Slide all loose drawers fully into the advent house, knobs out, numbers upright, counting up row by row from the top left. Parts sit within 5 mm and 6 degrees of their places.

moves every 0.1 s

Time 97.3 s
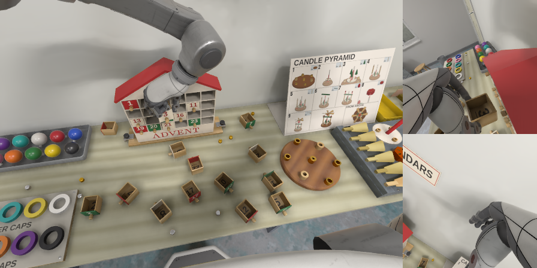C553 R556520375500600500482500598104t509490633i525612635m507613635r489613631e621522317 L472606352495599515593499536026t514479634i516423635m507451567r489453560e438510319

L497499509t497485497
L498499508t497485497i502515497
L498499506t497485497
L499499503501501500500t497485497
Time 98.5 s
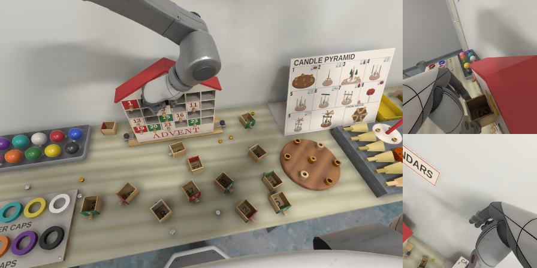C553 R556520375500600500482500598104t509490633i525612635m507613635r489613631e621522318 L470607358495595531598498520026t514479634i516424635m507451567r489453560e439507318

L496501510t497485497
L496500511t497485497
L497499511t496485497
L498499507t496485497
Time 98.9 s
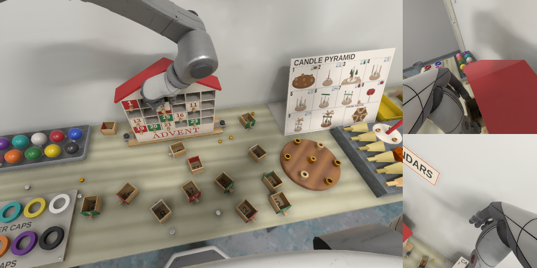C553 R556520375500600500482500598104t509490633i525612635m507613635r489613631e621522317 L469608363495594532598498519026t514479634i516424635m507451567r489453560e439508319

L498499503t496485497
Lt496485497
Lt496485497
Lt496486497
Lt498493499i501507499
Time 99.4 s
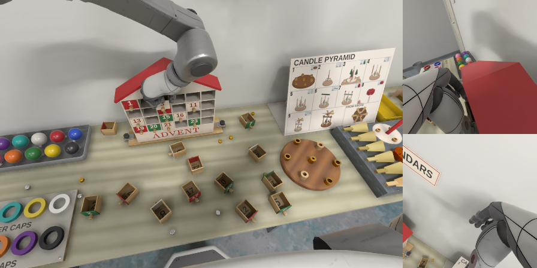C553 R556520375500600500482500598104t509490633i525612635m507613635r489613631e621522317 L468608364495594533598498519026t514479634i516424635m507451567r489453560e439508319

Lt500499500i500500501
Lt500501500i500499500
hold
Lt500501500i500499499
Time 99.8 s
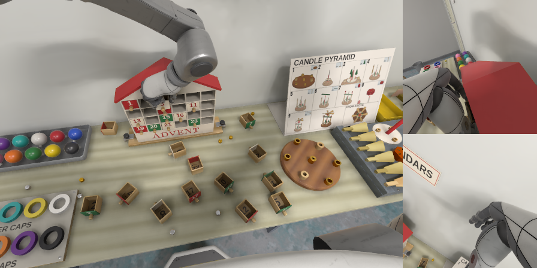C553 R556520375500600500482500598104t509490633i525612635m507613635r489613631e621522317 L468608364495594533598498519029t513481634i516422636m507451567r489453560e439508319

hold
Lt499504500i500496500
hold
Lt500502500i500496500m500501503r500501502
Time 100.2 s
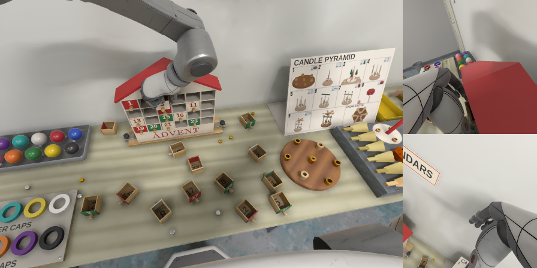C553 R556520375500600500482500598104t509490633i525612635m507613635r489613631e621522317 L468608364495594533598498519034t513484634i516418635m507451567r489453560e439508319

Lt500499500i500497500m500502507r500503506
L500499495t500499500i500497500m500502508r500503507
L501499490m500501508r500502507
L502500483t500501500m500500506r500501505
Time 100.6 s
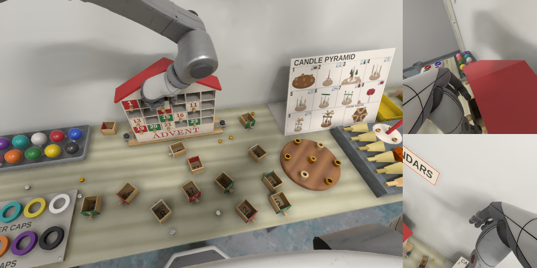C553 R556520375500600500482500598104t509490633i525612635m507613635r489613631e621522317 L469608361495594533598498519033t513484634i516415635m507453577r489456568e439508318

L504501478i500499500
L507504478r500500502e508500500
L510506483e511502501
L513507490m500500501e514507503
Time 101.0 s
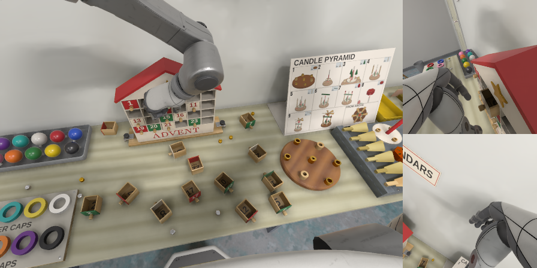C553 R556520375500600500482500598104t509490633i525612635m507613635r489613631e621522318 L472610354495594533598498519034t513484634i516415635m507453580r489457571e442507318

L518507498e516511504
L518506502e516512504
L513503504e512510503
L506500506e506506502
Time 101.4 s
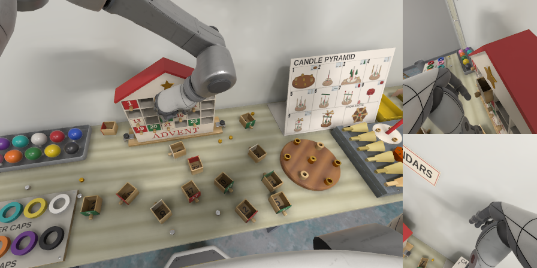C553 R556520375500600500482500598104t509490633i525612635m507613635r489613631e620521317 L479612355495594533598499519034t513484634i516415635m507453580r489457571e447510319

L501499509
L497499511
L496499511
L497499511
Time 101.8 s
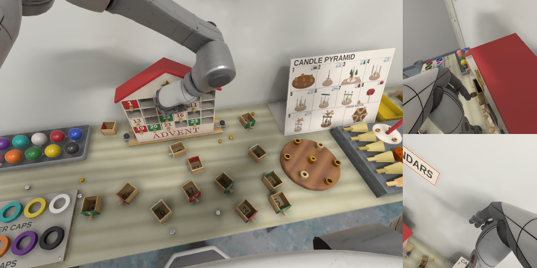C553 R556520375500600500482500598104t509490633i525612635m507613635r489613631e621522317 L478612360495594532598498519034t513484634i516415635m507453580r489457571e448512320

L498499510
L498499507
hold
hold
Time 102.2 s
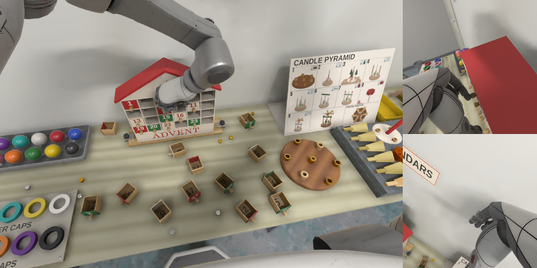C553 R556520375500600500482500598104t509490633i525612635m507613635r489613631e620522317 L478612363495594532598498519034t513484634i516415635m507453580r489457571e448513320

hold
L500498494t499502500i500497500
L500497489499500500500
L499495483496499499500
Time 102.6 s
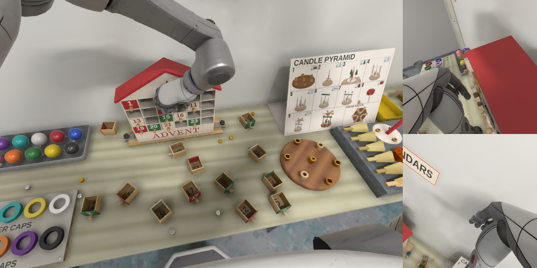C553 R556520375500600500482500598104t509490633i525612635m507613635r489613631e620522317 L478611360495595532598499519037t513486634i516412635m507453580r489457571e447512320

L497494477493496498500
L494500468487493497500
L490509460483490496500
L488516454480489494500
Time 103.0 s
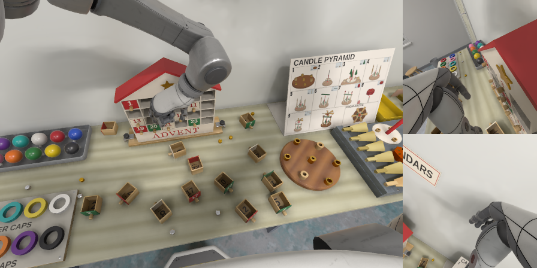C553 R556520375500600500482500598104t509490633i525612635m507613635r489613631e620522318 L476612349497599517596498528038t513486634i516412635m507453580r489457571e441513321

L486519450480488493500
L486520448480489493500e468522504
L486520447481490492500e468522502
L486521446482490492500e465526501
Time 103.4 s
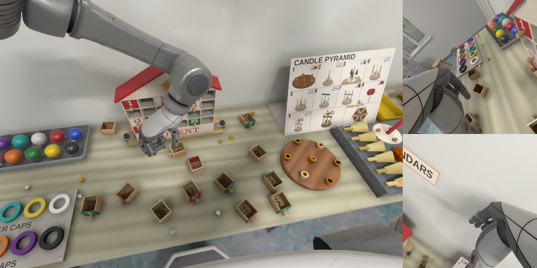C553 R556520375500600500482500598104t509490633i525612635m507613635r489613631e621521317 L472620327506599491591498542038t513486634i516412635m507453580r489457571e429520322

L485521447483489491500
L485520449481489490500
L486519454480488489500
L488516465481488488500
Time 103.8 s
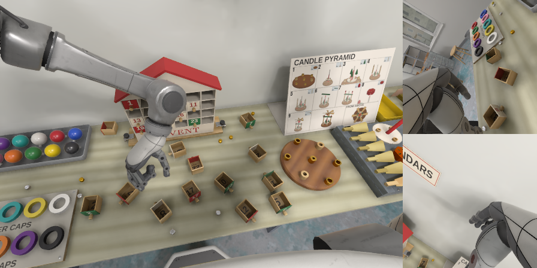C553 R556520375500600500482500598104t509490633i525612635m507613635r489613631e621521318 L467628305525591466581499558038t513486634i516412635m507453580r489457571e412532320

L491513475483489488500
L494515484486491489500
L496518489490493491500
L497520494494496494500
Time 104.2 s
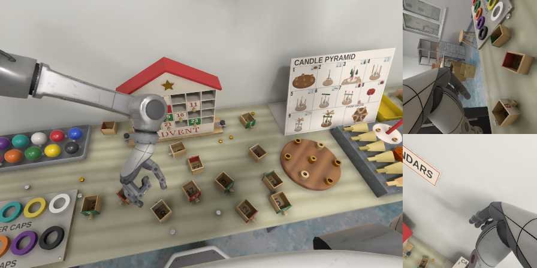C553 R556520375500600500482500598104t509490633i525612635m507613635r489613631e621521317 L465635298542579455574499568038t513486634i516412635m507453580r489457571e399545316

L498518496497498497500
L499511497
hold
hold
hold
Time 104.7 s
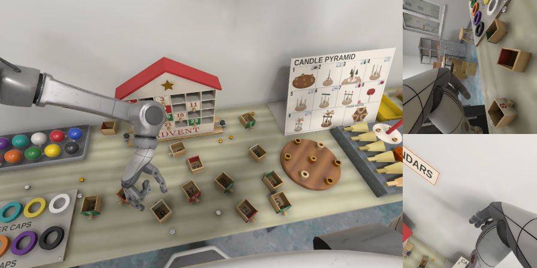C553 R556520375500600500482500598104t509490633i525612635m507613635r489613631e621521317 L465639298543578454573499568038t513486634i516412635m507453580r489457571e398550316

L499506499
L499514500e507508503
L500523500
L500529500500500501500t500499500i500502500
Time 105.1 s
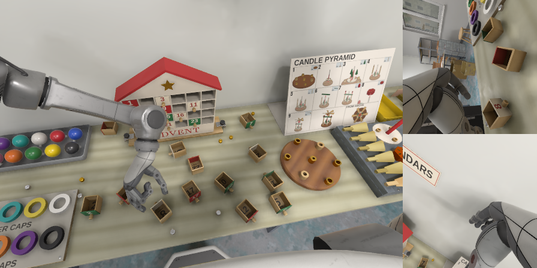C553 R556520375500600500482500598104t509490633i525612635m507613635r489613631e621522318 L465644298543578454573499568038t513486634i516412635m507453580r489457571e400553317

L500530498t501496500i500505500
L499527498t501492500i500509500
L499521499t501491500i500510500
L499515499t501492500
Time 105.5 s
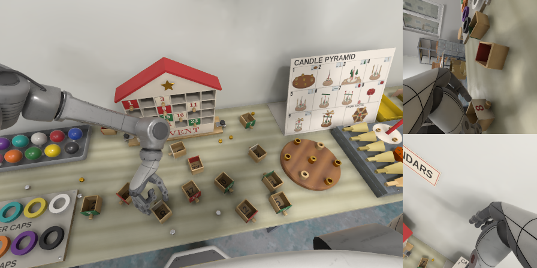C553 R556520375500600500482500598104t509490633i525612635m507613635r489613631e621522317 L465655298542578454573501568027t514480634i516420635m507453580r489457571e403562317

L499508499t501493500i500505500
Lt500499499i501505499m500500499
Lt500494498i502510498m500500497r500500497
Lt500489498i502515497m500500496
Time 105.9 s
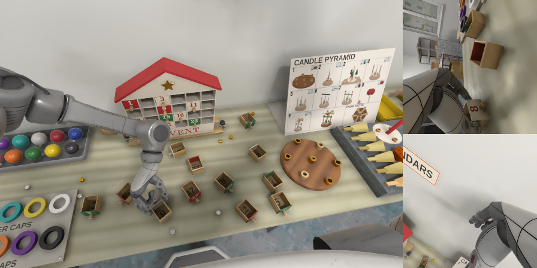C553 R556520375500600500482500598104t509490633i525612635m507613635r489613631e621522317 L465658298543578454573500568025t514479634i516421635m507453580r489457571e403563317

Lt500488498i501513498r500500497
Lt501485497i501514497m500500497r500500497
Lt501485497m500500497r500500497
Lt501485497m500500497r500500497
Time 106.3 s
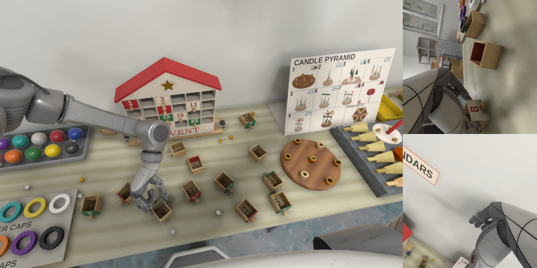C553 R556520375500600500482500598104t509490633i525612635m507613635r489613631e621522317 L465657298543578454573500568024t514479634i516423635m507453575r489457567e403563317

Lt501485497m500500497r500499497
Lt501486497m500500497r500499497
L500498499t501486497m500500497r500499497
L500492499t501486497m500500497
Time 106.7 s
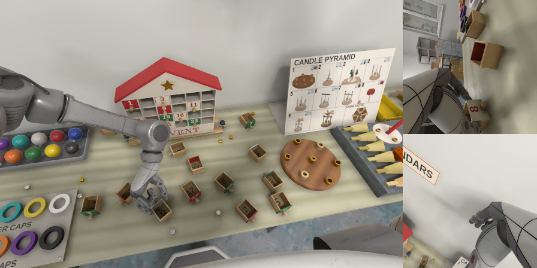C553 R556520375500600500482500598104t509490633i525612635m507613635r489613631e621522317 L465657298543578454573500568024t514479634i516423635m507453571r489455562e403563317

L499484499500499500500t501485498m500499497r500499498
L499476499500495500500t501485498
L498473499500491500500t501485498r500498499
L498476500501485500500t501485497m500499499
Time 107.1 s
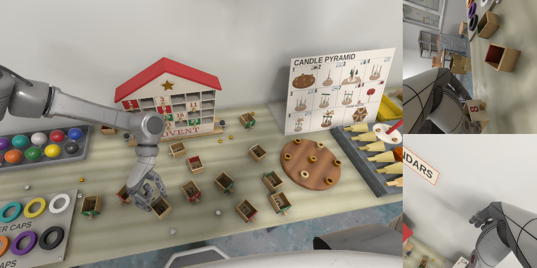C553 R556520375500600500482500598104t509490633i525612635m507613635r489613631e621522317 L465648299546578458567500574025t514479634i516423635m507452568r489454560e399557315

L497481501501480501500t501485497
L497487502500475501500t501485497e470492483
L497491502500472501500t501486497e468495480
L498493503500471501500t501486497e468497478
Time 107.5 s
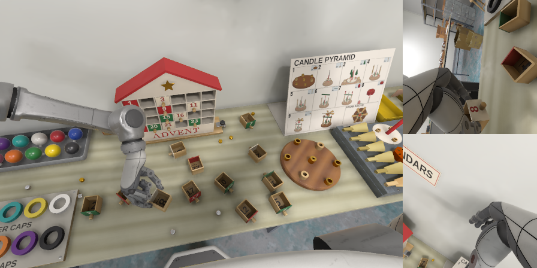C553 R556520375500600500482500598104t509490633i525612635m507613635r489613631e621521317 L465643300556580478536500593025t514479634i516423635m507451567r489453560e387553309

L498493505501470501500t501486497e468498476
L498492508501470501500t501485497e472497477
L498491510500470501500t501485497e474497477
L498489513500470501500t501486497
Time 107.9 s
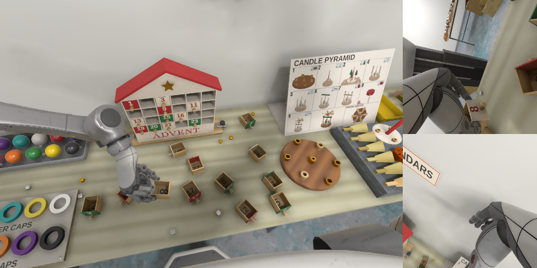C553 R556520375500600500482500598104t509490633i525612635m507613635r489613631e621522317 L465640306558581503495500600025t514479634i516423635m507451567r489453560e375552300

L498489515500470501500t501486497
L499487517500470501500t501486497
L499486519500470501500t501486498
L499485521500470501500t501486498
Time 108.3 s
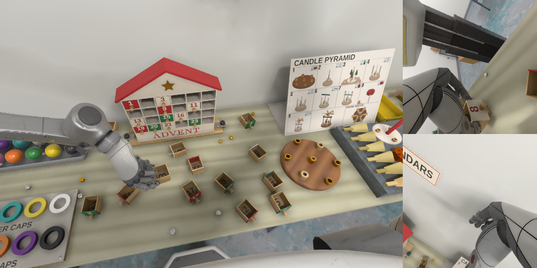C553 R556520376500600500482500598104t509490633i525612635m507613635r489613631e621522317 L464635314549583526453500588025t514479634i516423635m507451567r489453560e367549291

L499484522499470501500t501485498
L500484522499471501500t501485497
L501484522499470501500t501485497
L501485522499470501500t501485497
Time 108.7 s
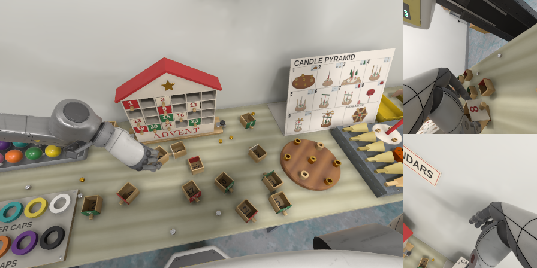C553 R556520376500600500482500598104t509490633i525612635m507613635r489613631e621522318 L463629325533585542421500561025t514479634i516423635m507451567r489453560e364543287

L501485521499470501500t501486497
L501485520499471501500t501486497
L501486520499471501500t501486497
L501487519499470501500t501485497
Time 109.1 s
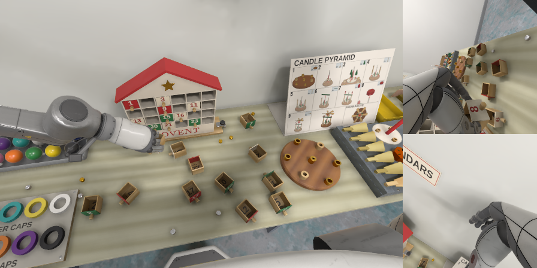C553 R556520376500600500482500598104t509490633i525612635m507613635r489613631e621522318 L463624334512586549403500524025t514479634i516423635m507451567r489453560e367532289

L502488518499470500500t501485497
L502488517499470500500t501485498e524472517
L501489517499471500500t501485498
L500490517499475501500t501485498
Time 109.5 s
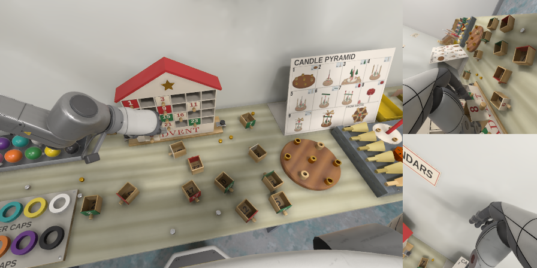C553 R556520376500600500482500598104t509490633i525612635m507613635r489613631e621521318 L462619342491587548402500482025t514479634i516423635m507451567r489453560e376520295

L500491517500479501500t501485497
L499494516500485501500t501485497
L499496513500490500500t501485497
L499498507t501486497
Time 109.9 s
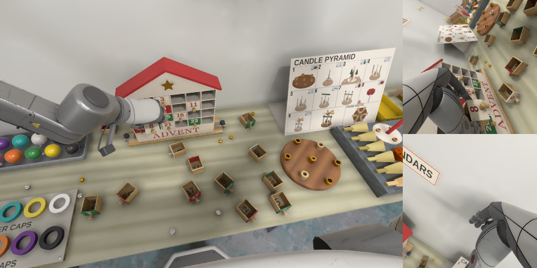C553 R556520376500600500482500598104t509490633i525612635m507613635r489613631e621521317 L461617348482588544407500463025t514479634i516423635m507451567r489453560e382515299

L499499502t501486497
Lt501486497
Lt501485497
L500499499t501485497
L500499501t501486497
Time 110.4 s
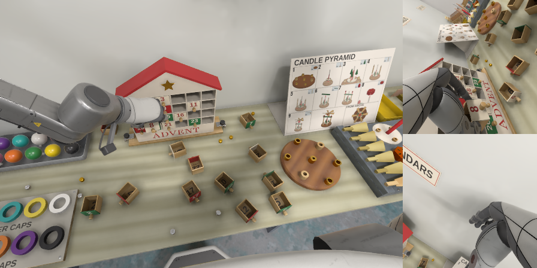C553 R556520376500600500482500598104t509490633i525612635m507613635r489613631e621522318 L461617348482588544407500463025t514479634i516423635m507451567r489453560e383515300

L499499504501500500500t501486497
L498500507t501486497
L498500509t501485498
L498499507t501485498
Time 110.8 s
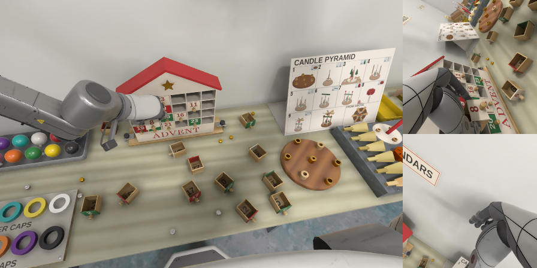C553 R556520376500600500482500598104t509490633i525612635m507613635r489613631e621522318 L461617352482587545407500463025t514479634i516423635m507451567r489453560e383515300

L499498505t501486498
L499497502t501485497
L500497501502502500500t501485497e502499501
L498499500505505501500t501485497e498504500
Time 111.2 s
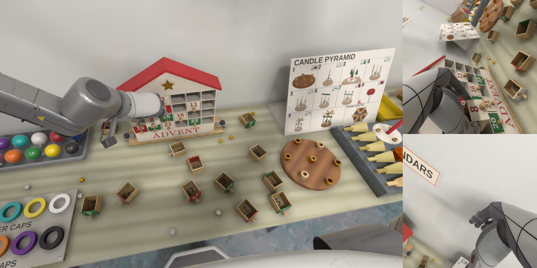C553 R556520375500600500482500598104t509490633i525612635m507613635r489613631e621522317 L461616353482587546407500464025t514479634i516423635m507451567r489453560e383515300

L496502499507508503500t501486497
L495504499509509503500t501486497
L494504500510510502500t501486497
L494504502508508501500t501485497
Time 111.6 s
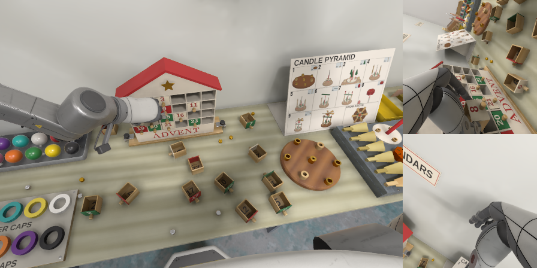C553 R556520376500600500482500598104t509490633i525612635m507613635r489613631e621522317 L459618354486579559403500477025t514479634i516423635m507451567r489453560e379520298

L495503504504505501500t501485497
L497501508t501486497
L498500511t501486498
L498500512t501486498
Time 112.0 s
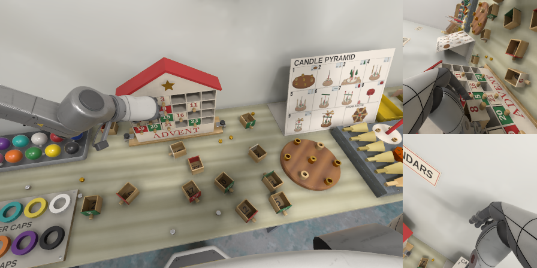C553 R556520376500600500482500598104t509490633i525612635m507613635r489613631e621522317 L458619358487578561402500480025t514479634i516423635m507451567r489453560e377523298

L497499511t501486498
L497499506501500500500t501485497
Lt501485497
L500499499t501485497
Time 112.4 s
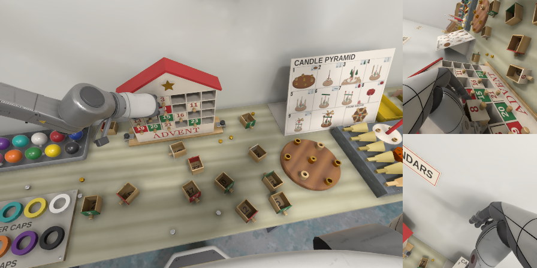C553 R556520375500600500482500598104t509490633i525612635m507613635r489613631e621522317 L457619361487578562402500480025t514479634i516423635m507451567r489453560e377524298

Lt501486497
Lt501486497
Lt501486497
Lt501493499i501507499
Lt500500501i500500501
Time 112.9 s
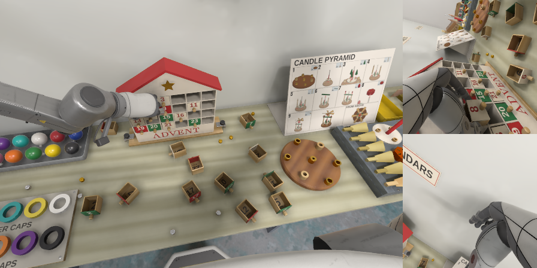C553 R556520375500600500482500598104t509490633i525612635m507613635r489613631e621522317 L458619361487578562402500480026t514479634i516423635m507451567r489453560e377524298

Lt500501500i500499500
hold
Lt500500499i500499499
Lt500501500
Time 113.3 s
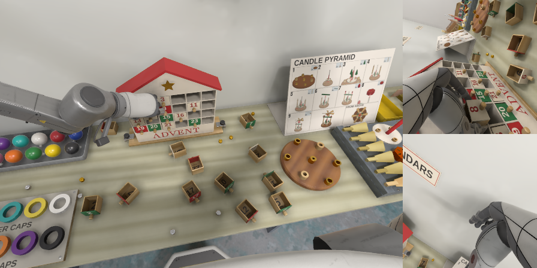C553 R556520375500600500482500598104t509490633i525612635m507613635r489613631e621522317 L458619361487578562402500480029t513481634i516421635m507451567r489453560e377524298

Lt499504500i500496500
hold
Lt500502500i500496500m500501504r500501503
Lt500499500m500502507r500503506
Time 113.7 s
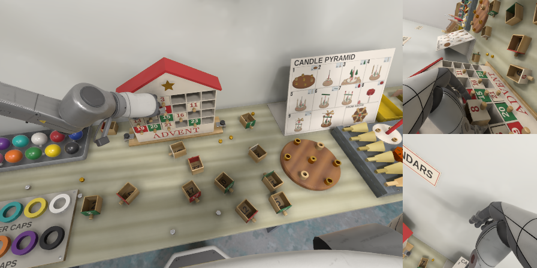C553 R556520375500600500482500598104t509490633i525612635m507613635r489613631e621522317 L458619361487578562402500480033t513484634i516417635m507452570r489454562e377524298

L500499496t500500501i500497500m500502508r500503507
L501499490t500501500m500501507r500502507
L502500484t500501500m500500506
L503502478r500500503
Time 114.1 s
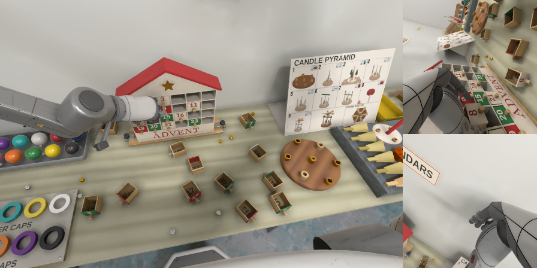C553 R556520375500600500482500598104t509490633i525612635m507613635r489613631e621522317 L458619357487578562402500480034t513484634i516415635m507454579r489457570e377524298

L500504477r500500502
L495506481
L488507487
L482508492e488509489
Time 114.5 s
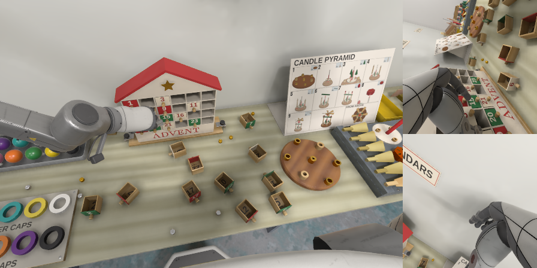C553 R556520376500600500482500598104t509490633i525612635m507613635r489613631e621522317 L456622350487578562402500480034t513484634i516415635m507453580r489457571e374526295

L481506496e487506488
L484502499
L490500503
L495499508
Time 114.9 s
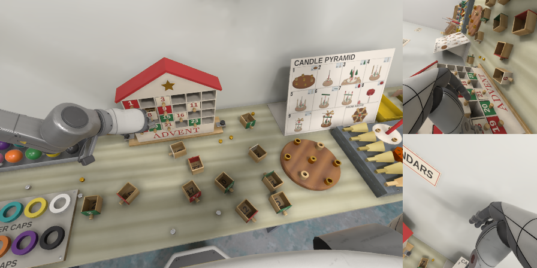C553 R556520376500600500482500598104t509490633i525612635m507613635r489613631e621522318 L450623351487578562402500480034t513484634i516415635m507453580r489457571e369528291

L498499511
L498499511
L498499510
L498499509
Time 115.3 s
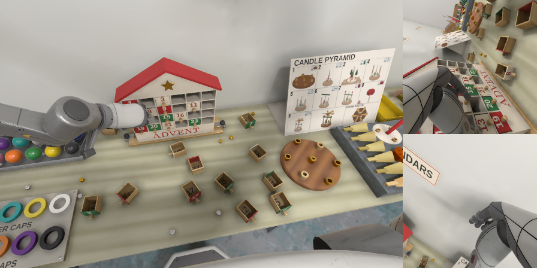C553 R556520376500600500482500598104t509490633i525612635m507613635r489613631e621522317 L449623356487578562402500480034t513484634i516415635m507453580r489457571e369528291

L498499506
L499499503
hold
hold
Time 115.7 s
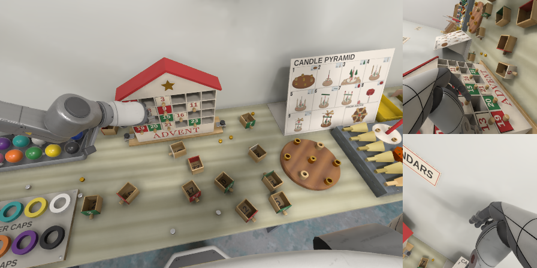C553 R556520376500600500482500598104t509490633i525612635m507613635r489613631e621522318 L449623357488578562402500480034t513484634i517415635m507453580r489457571e370529292

hold
Rm500499500
Ri497500500m499484499r500491501 Li498498500
Ri494500500m498457486r499460495
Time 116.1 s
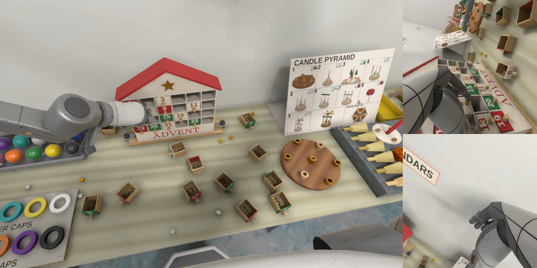C553 R556520376500600500482500598101t509490633i523612635m506603635r489607632e621522318 L449623357488578562402500480034t513484634i517415635m507453580r489457571e370529292

Ri493500499m499441461r500434467
Ri494500499m501454449r500444446
Rm502478461r502472451 Li497498501
Rm501495482r501495474 Li497497501
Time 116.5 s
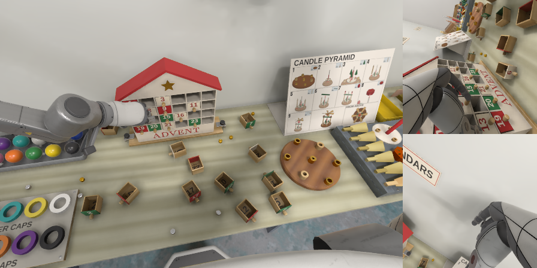C553 R556520376500600500482500598074t509490633i516612634m506547583r489543579e621522318 L449623357488578562402500481034t513484634i517416636m507453580r489457571e370529292

Rm501499495r501500490
Rm500500498r500501495
R500500499t500503501i500495502
R500505496500502499500t501506501i500490502e502498497 L500499498i497496499
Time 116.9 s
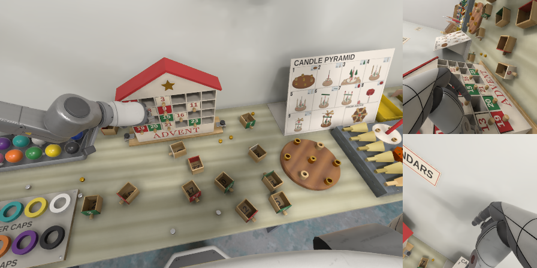C553 R556521376500600500482500598071t509491633i516610635m507547580r489544572e621522318 L449623357488578562402500481034t513484634i516415636m507453580r489457571e369529292

R500511493500504498500t501509500i500487501e506495492 L501497493
R500520488501507497500t502510500i500488500e508497490 L501492489i498497499
R500530483501510495500t501510500i500491500 L501486489500500500500i501500500
R499540478500514494500t501510500i500491500 L499484491i502502500
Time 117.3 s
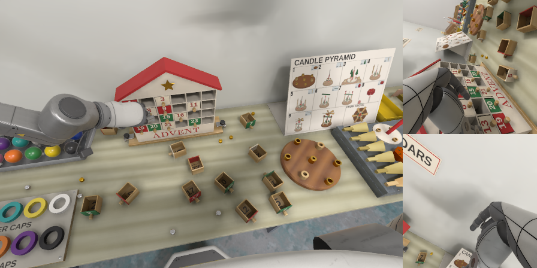C553 R557530371506600501493500600051t511504634i516595636m507547580r489544572e625521314 L450619353488578562402500480036t513484634i514412635m507453580r489457571e369526290

R499545476500516493500t502510500i500496500e505500495 L494486495
R499549476500516492500t500503500i500497500e502495496 L485487497500499500500i501502500
R499550476499516492500t501504500i500497500e498490498 L476485497
R499551475498517492500t500501500i500498500e493489503 L466482495500498500500
